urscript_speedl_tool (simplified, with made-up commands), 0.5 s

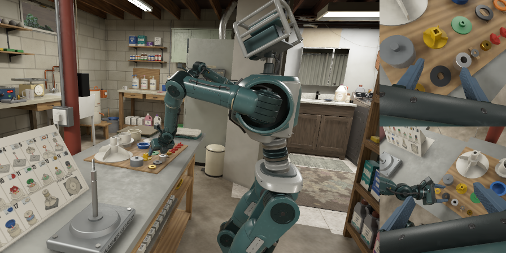R -77 130 1289, -62 71 -34, -47 0 88, 110. L -150 431 1220, -34 71 62, 88 1 47, 68. Base. Camera 507, 1 22 97, 100 -5 0

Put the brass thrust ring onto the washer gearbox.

right: speedl(in_tool([0.000, 0.000, 0.000, 0.00, 0.00, 0.00]), a=5)
right: rq_move(0)
left: speedl(in_tool([-0.036, 0.008, 0.037, -0.01, -0.02, -0.01]), a=5)
left: rq_move(98)
set_base([0.000, 0.000, 0.000])
